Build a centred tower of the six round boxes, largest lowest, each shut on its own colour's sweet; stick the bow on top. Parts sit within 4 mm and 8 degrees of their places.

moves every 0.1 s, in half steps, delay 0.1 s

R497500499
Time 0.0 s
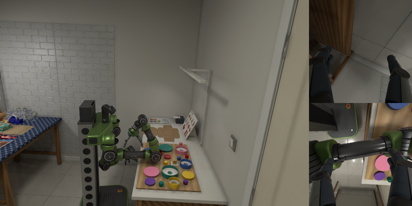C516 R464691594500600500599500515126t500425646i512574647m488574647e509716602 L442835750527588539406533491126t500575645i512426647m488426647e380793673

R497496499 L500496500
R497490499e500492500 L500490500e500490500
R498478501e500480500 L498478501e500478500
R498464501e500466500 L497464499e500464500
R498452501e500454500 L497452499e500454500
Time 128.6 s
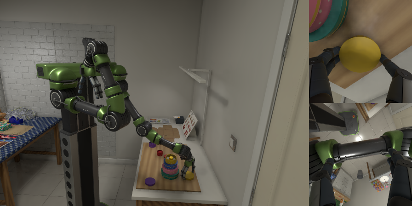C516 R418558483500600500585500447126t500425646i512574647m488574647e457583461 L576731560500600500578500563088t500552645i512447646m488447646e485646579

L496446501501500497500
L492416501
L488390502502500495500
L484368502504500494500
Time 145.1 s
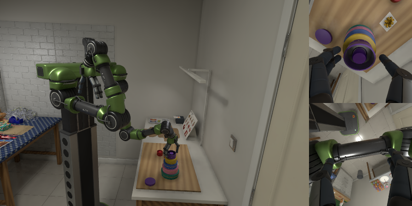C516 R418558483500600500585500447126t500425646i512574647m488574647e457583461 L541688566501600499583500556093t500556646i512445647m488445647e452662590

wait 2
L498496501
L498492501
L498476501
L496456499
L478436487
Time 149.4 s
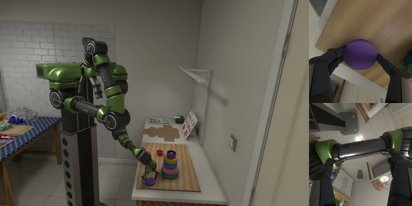C516 R418558483500600500585500447126t500425646i512574647m488574647e457583461 L502731538500600500583500556071t500544645i512456647m488455647e435665596

L501448502502500499500i500509500m500509500
L504416505503500497500
L510392509504500494500
L521368516504500494500
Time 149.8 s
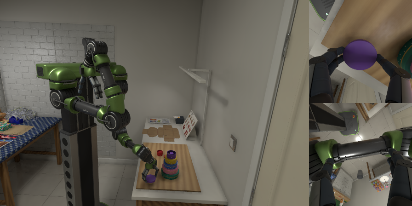C516 R418558483500600500585500447126t500425646i512574647m488574647e457583461 L503722538501600501583499556071t500544645i512456647m488456647e434665596

L532354524504500494500
L545348535504500494500
L556350543506500494500
L568358552505500492500
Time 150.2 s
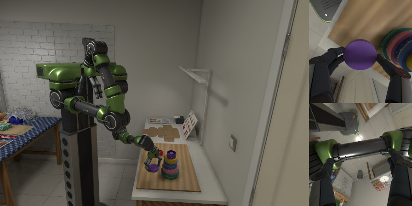C516 R417558483500600500585500447126t500425646i512574647m488574647e457583461 L508701541504600503583495556071t500544645i512456647m488456647e436665595

L580368562505500492500
L594382570505500492500
L603398578506500494500
L608424580506500494500
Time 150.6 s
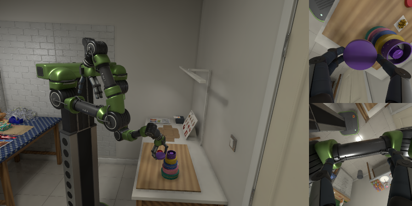C516 R418558483500600500585500447126t500425646i512574647m488574647e457583461 L520681550508600505582490556071t500544645i512456647m488456647e441664591

L606452581505500492500
L586490567
L563520550504500494500
L534534528
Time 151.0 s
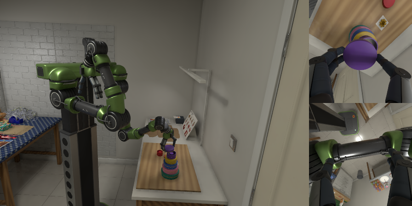C516 R418558483500600500585500447126t500425646i512574647m488574647e457583461 L536674562511599507582487556071t500544645i512456647m488456647e450663588

L516534514
L504522505501500497500
hold
hold
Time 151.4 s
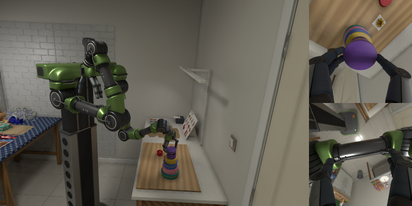C516 R418558483500600500585500447126t500425646i512574647m488574647e457583461 L539679564512599508582485555071t500544645i512456647m488456647e450663589

hold
L498500501
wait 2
L499504503
L499508503
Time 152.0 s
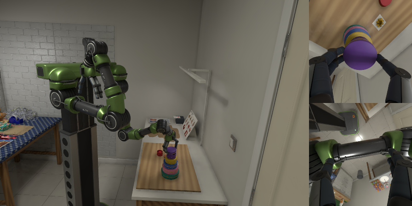C516 R418558483500600500585500447126t500425646i512574647m488574647e457583461 L539680564512599509582485555071t500544645i512456647m488456647e449663589

L499512503
L499512503
L501510504
L504506505
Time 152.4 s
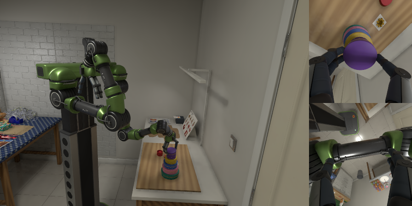C516 R418558483500600500585500447126t500425646i512574647m488574647e457583461 L539682564512599509582485555071t500544645i512456647m488456647e449663590

L504502505
L504502505
L504504505498500501500
L504506505497500503500
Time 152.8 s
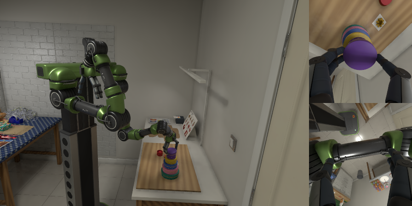C516 R418558483500600500585500447126t500425646i512574647m488574647e457583461 L540682565512599509582485555071t500544645i512456647m488456647e449663590

L504508505494500506500
L503508503491500512500
L501510504490500514500
L499510503488500515500
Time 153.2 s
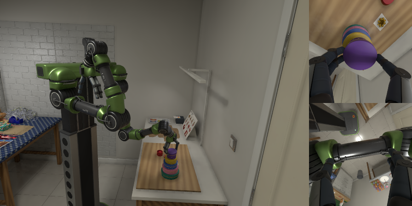C516 R418558483500600500585500447126t500425646i512574647m488574647e457583461 L541684565509599506582490556071t500544645i512456647m488456647e450663590

L496512501490500514500
L494512500491500512500
L496510499495500508500
L496506499
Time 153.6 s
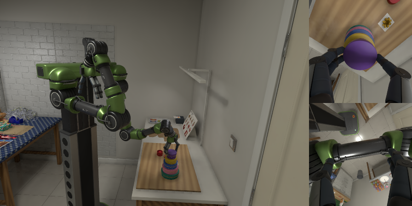C516 R418558483500600500585500447126t500425646i512574647m488574647e457583461 L540686565501600501583499556071t500544645i512456647m488456647e452662590

hold
hold
L498500501
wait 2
Lt500496500i500504500m500504500
Lt500501500i500501500m500501500
Lt500501500i500498500m500498500
Lt500502500i500497500m500497500
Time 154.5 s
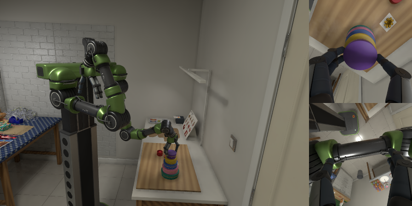C516 R418558483500600500585500447126t500425646i512574647m488574647e457583461 L540686565500600500583500556073t500546645i512456647m488456647e453662590

Lt500503500i500496500m500496500
Lt500507500i500493500m500493500
Li500495500m500495500
Lt500504500m500497500
hold
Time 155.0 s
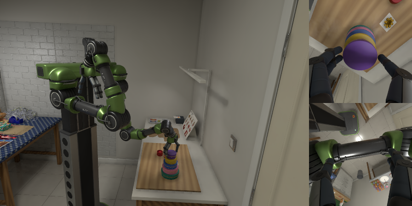C516 R418558483500600500585500447126t500425646i512574647m488574647e457583461 L540687565500600500583500556087t500552645i512449647m488449647e453662590

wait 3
L498496501
L498494501
L499482503
L497462503
L493448522500498500500
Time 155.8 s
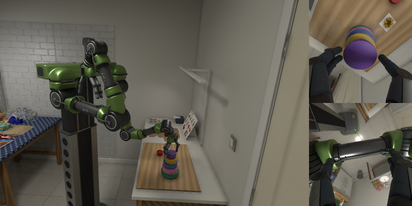C516 R418558483500600500585500447126t500425646i512574647m488574647e457583461 L540685565500600500583500556087t500553645i512449647m488449647e453662590

L485442552
L474458588500496500500
L466488617500496500500
L461520633500496500500
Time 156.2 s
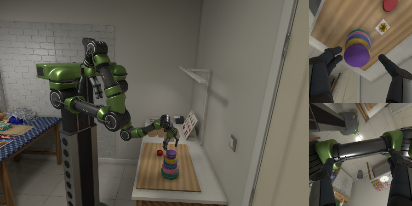C516 R418558483500600500585500447126t500425646i512574647m488574647e457583461 L539678571500600500582500557087t500553645i512449647m488449647e453662591

L459546640500496500500
L461562638500496500500
L462572635502496499500
L462578631502496499500
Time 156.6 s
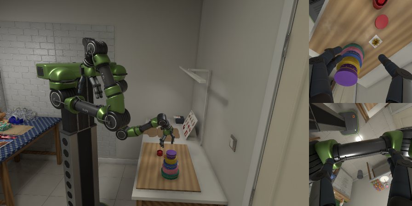C516 R418558483500600500585500447126t500425646i512574647m488574647e457583461 L533684594500600499581501559087t500553645i512449647m488449647e443664597

L463582628502496499500
L463586626502496499500
L464590624502494499500
L464594619
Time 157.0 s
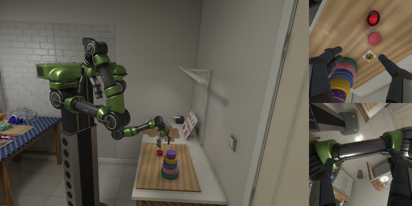C516 R418558483500600500585500447126t500425646i512574647m488574647e457583461 L528697613500600499580501560087t500553645i512449647m488449647e432665599

L466596612502494499500
L471590596
L476582575
L482568551501498497500
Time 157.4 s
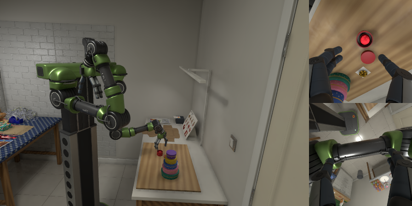C516 R418558483500600500585500447126t500425646i512574647m488574647e457583461 L523711630499600500578501562087t500553645i512449647m488449647e427665598

L489550529
L495532515
L498516505
hold
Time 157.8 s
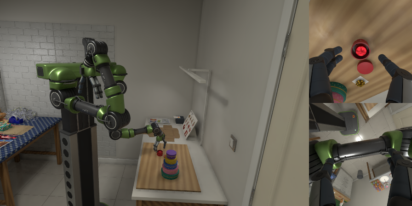C516 R418558483500600500585500447126t500425646i512574647m488574647e457583461 L522719635500600500578500563087t500553645i512449647m488449647e426665597

hold
hold
L498500501t500495500i500504500m500503500
L498502501m500504500
L498506501t500494500i500504500m500504500
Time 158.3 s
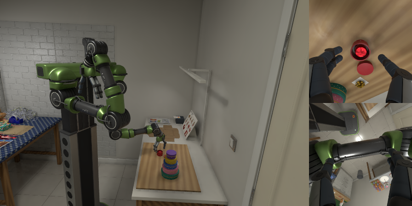C516 R418558483500600500585500447126t500425646i512574647m488574647e457583461 L522720635500600500578500563084t500551645i512450647m488450647e426665597

L498510501t500495500i500505500m500504500
L498514501t500495500m500504500
L498518501t500495500i500505500m500505500
L498522501t500495500i500505500m500505500
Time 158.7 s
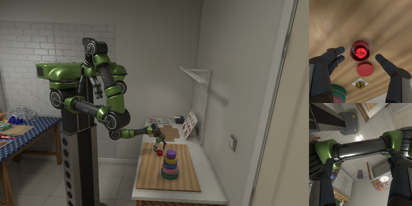C516 R418558483500600500585500447126t500425646i512574647m488574647e457583461 L522722635500600500578500563073t500544645i512455647m488454647e426665597

L498524501t500495500i500505500m500505500
L498522501t500495500i500505500m500505500
L498520501t500495500i500505500m500505500
L500514500t500495500i500505500m500505500
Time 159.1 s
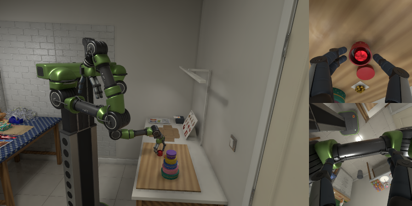C516 R418558483500600500585500447126t500425646i512574647m488574647e457583461 L522725635500600500578500563061t500539645i512461647m488460647e426665597

L500510500t500495500i500505500m500505500
Lt500495500i500505500m500505500
Lt500495500i500505500m500505500
Lt500501500i500505500m500505500
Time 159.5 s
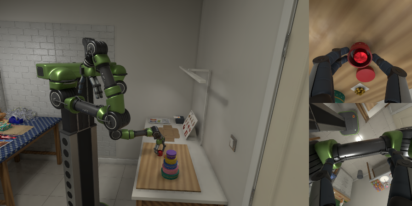C516 R418558483500600500585500447126t500425646i512574647m488574647e457583461 L522727635500600500578500563052t500534645i512465647m488465647e426665597

Lt500501500i500500499m500506500
Lt500496499i500502499m500502499
Lt500491499i500504499m500503499
L498498501t500488498i500507499m500505499
L498494501t500490498m500506499
L498486501i500508499m500507499
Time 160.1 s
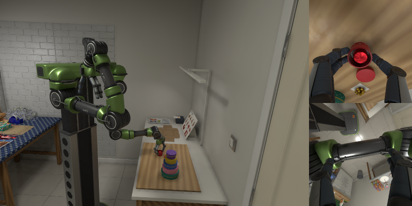C516 R418558483500600500585500447126t500425646i512574647m488574647e457583461 L522727635500600500578500563049t500533645i512467646m488467647e426665597

L497468499
L498448494500502500500
L502420482500504500500
L507396468500506500500
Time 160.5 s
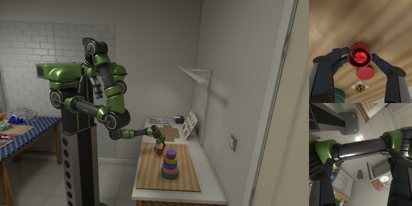C516 R418558483500600500585500447126t500425646i512574647m488574647e457583461 L522724635500600500578500563048t500532645i512467646m488467647e426665597

L514378444500508500500
L519370423500508500500
L524372402498510501500
L527378386498508501500
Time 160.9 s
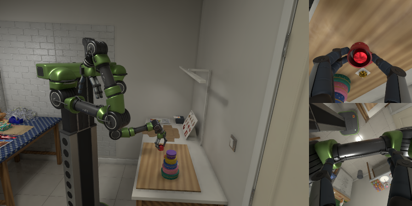C516 R418558483500600500585500447126t500425646i512574647m488574647e457583461 L524707628501600501580499560048t500532645i512467646m488467647e426665598

L530388376498508501500
L533398367498508501500
L535406362498508501500
L535414355498508501500
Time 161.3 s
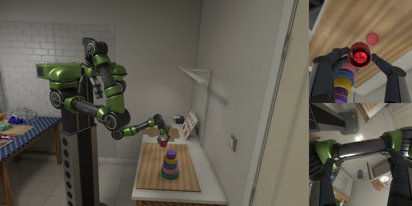C516 R418558483500600500585500447126t500425646i512574647m488574647e457583461 L529690610501600500583499556048t500532645i512467646m488467647e433665599

L536422353500508500500
L537430348500508500500
L536442353498510501500
L532454361
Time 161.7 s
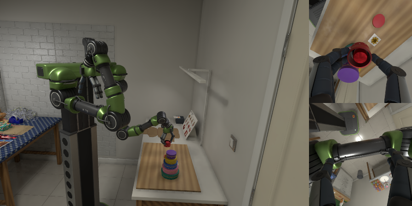C516 R418558483500600500585500448126t500425646i512574647m488574647e457583461 L535678588501600501585499553048t500532645i512467646m488467647e445664596

L528476383498508501500
L522496407
L513512442
L506518468
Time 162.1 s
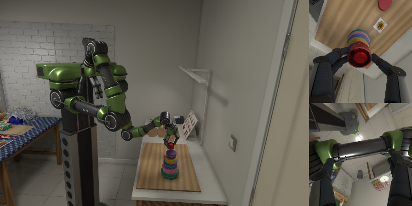C516 R418558483500600500585500448126t500425646i512574647m488574647e457583461 L540673569500600500587500549048t500532645i512467646m488467647e456661589

L500516489
hold
hold
L498500501499502498500
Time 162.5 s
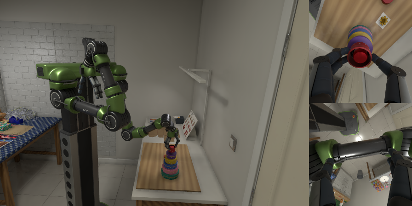C516 R418558483500600500585500447126t500425646i512574647m488574647e457583461 L540675565500600500587500549048t500532645i512467646m488467647e456661588

hold
hold
L498498501500500500500
hold
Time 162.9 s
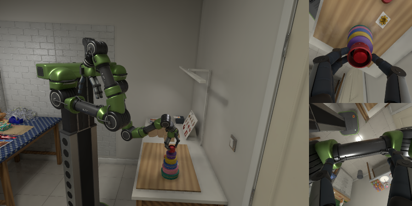C516 R418558483500600500585500447126t500425646i512574647m488574647e457583461 L540676565501600500588500548048t500532645i512467646m488467647e455661589

L499506503
L499514503
L499518503
L498516501
L498510501
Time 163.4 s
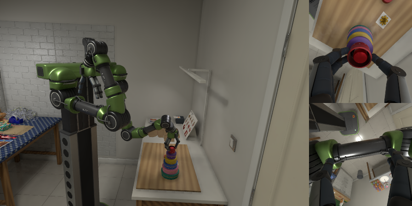C516 R418558483500600500585500447126t500425646i512574647m488574647e457583461 L541677565500600500587500549048t500532645i512467646m488467647e455661589

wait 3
Lt500494499i500506499m500506499
Lt500498500i500502500m500502500
Lt500501500i500499500m500499500
Lt500502500i500498500m500498500
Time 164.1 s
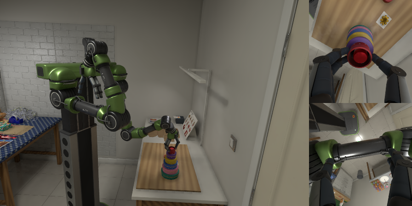C516 R418558483500600500585500447126t500425646i512574647m488574647e457583461 L541679565500600500587500549050t500533645i512466647m488466647e454662589

Lt500503500i500496500m500496500
Lt500504500i500496500m500495500
Lt500513500i500488500m500489500
Lt500514500i500489500m500489500
hold
Lt500505500
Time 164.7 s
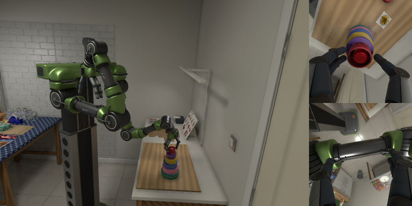C516 R418558483500600500585500447126t500425646i512574647m488574647e457583461 L541679565500600500587500549070t500544645i512456647m488457647e454662589

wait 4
L498498501
L498496501
L498490501
L495476504
L487466511
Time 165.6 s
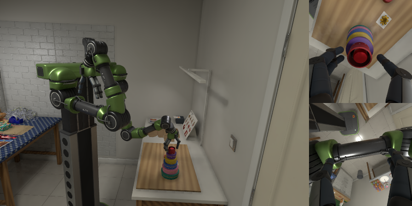C516 R418558483500600500585500447126t500425646i512574647m488574647e457583461 L541678565500600500587500549079t500549645i512453647m488453647e455662589

L469480537
L447508566501500502500
L435540596
L433562616
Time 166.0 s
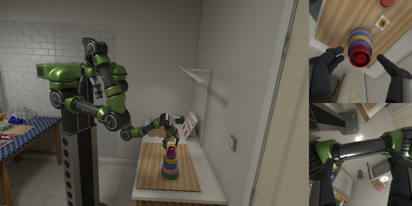C516 R418558483500600500585500447126t500425646i512574647m488574647e457583461 L538676569500600500587500549079t500549645i512453647m488453647e452662591

L444578629
L459588634
L479594635
L497598633
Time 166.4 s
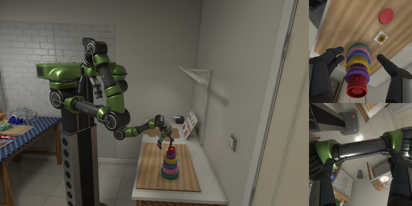C516 R417558483500600500585500447126t500425646i512574647m488574647e457583461 L530684585500600500587500548079t500549645i512453647m488453647e437665598

L515600631
L529602628
L543598618
L549592606
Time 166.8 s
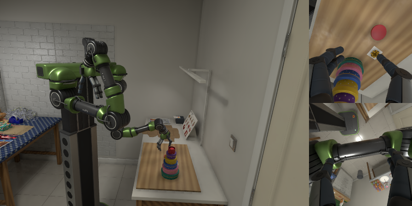C516 R418558483500600500585500447126t500425646i512574647m488574647e457583461 L530701607499600499588501548079t500549645i512453647m488453647e431665599

L547582583
L539570560
L527554535
L515540518
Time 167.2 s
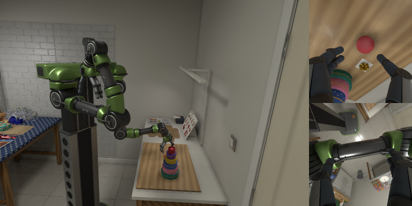C516 R418558483500600500585500447126t500425646i512574647m488574647e457583461 L537715621499600499588501548079t500549645i512453647m488453647e437665600

L505522507
hold
hold
hold
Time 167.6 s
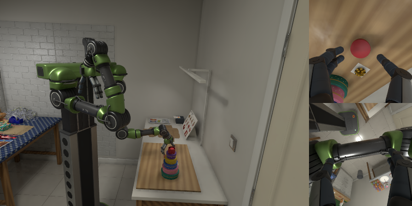C516 R418558483500600500585500447126t500425646i512574647m488574647e457583461 L539720624499600500588501548079t500549645i512453647m488453647e439665600

L497500499
hold
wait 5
L500516500t500495500i500505500m500505500
L500536500
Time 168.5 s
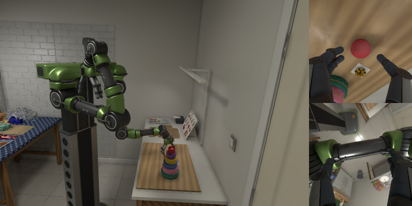C516 R418558483500600500585500447126t500425646i512574647m488574647e457583461 L539720623500600500588500548079t500549645i512453647m488453647e439665600

L500550500t500495500i500505500
L497554499t500495500i500505500m500505500
L497544499t500495500i500505500m500505500
L497532499t500495500i500505500m500505500
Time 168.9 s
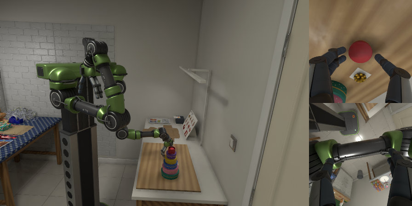C516 R418558483500600500585500447126t500425646i512574647m488574647e457583461 L539727623499600500588501548067t500542645i512459647m488459647e439665600

L498518501t500495500i500505500m500505500
Lt500495500i500505500m500505500
Lt500495500i500505500m500505500
Lt500499500i500501500m500501500
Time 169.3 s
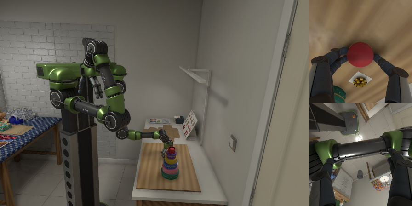C516 R418558483500600500585500447126t500425646i512574647m488574647e457583461 L539731623499600500588500548057t500538646i512464647m488464647e439665601

Lt500496499i500503499m500503499
Lt500492499i500505499m500505499
Lt500490498i500507499m500507499
L498494501
L497486499i500508499m500508499
L497468497499500498500
L497448492501502497500
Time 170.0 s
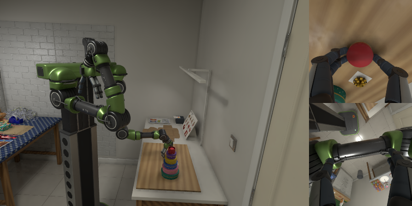C516 R418558483500600500585500447126t500425646i512574647m488574647e457583461 L539730623500600500588500548055t500536645i512464646m488464647e439665600

L497420480502504495500
L499396467502506495500
L497374446504508494500
L498360430504508494500
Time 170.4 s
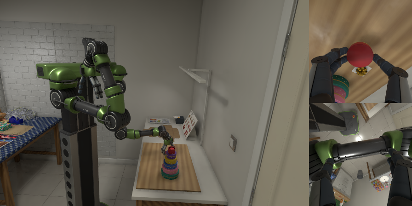C516 R418558483500600500585500447126t500425646i512574647m488574647e457583461 L539718620502600501588498547055t500536645i512464646m488464647e437665600

L495356415504508494500
L496356406502508495500
L495360398502508495500
L495364391502508493500
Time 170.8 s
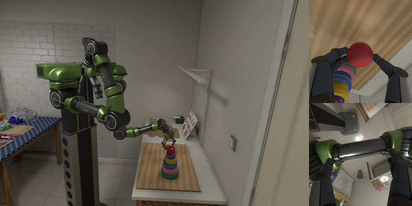C516 R418558483500600500585500447126t500425646i512574647m488574647e457583461 L539700610505600503590494543055t500536645i512464646m488464647e436665599

L495368387504508492500
L495374381504508494500
L495380374502510495500
L495390368502510495500
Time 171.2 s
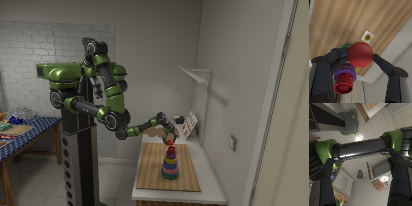C516 R418558483500600500585500447126t500425646i512574647m488574647e457583461 L539677591509599505592489539055t500536645i512464646m488464647e442664597

L494414366502508495500
L493442370502508495500
L495484398502506495500
L496520429501506496500
